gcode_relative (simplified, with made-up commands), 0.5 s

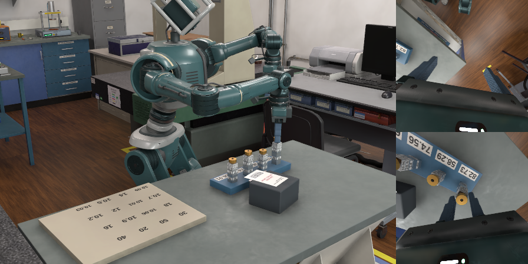R 490 -129 126, -1 0 -100, -29 96 1, 31. L 381 169 210, 0 0 -100, 0 100 0, 110. Base. Camera 879 -1665 678, -39 86 -32, 91 41 -1

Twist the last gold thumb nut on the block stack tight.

T1 G91 G1 X0.0 Y0.0 Z0.0 A0.1 B0.1 C3.7 S18.4
